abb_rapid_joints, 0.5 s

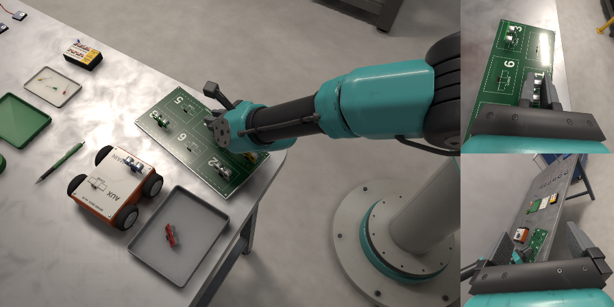R joints 24 15 135 151 50 29, 548 -321 280, 98 6 -20, -7 -83 -56, 94. L joints -11 57 89 108 13 34, 709 -56 61, 55 -57 -61, -72 -70 0, 14. Camera 706 460 783, -3 -51 -86, -100 6 0
T_ROB_R: MoveAbsJ [23.7,14.5,135.2,150.6,50.4,28.8], vmax, fine, tool0;
T_ROB_R: g_MoveTo 94.0;
T_ROB_L: MoveAbsJ [-10.5,57.2,89.0,107.8,13.2,34.3], vmax, fine, tool0;
T_ROB_L: g_MoveTo 14.4;

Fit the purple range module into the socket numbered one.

T_ROB_L: MoveAbsJ [-10.3,57.7,89.1,109.5,13.6,32.3], vmax, fine, tool0;
T_ROB_L: g_MoveTo 0.3;
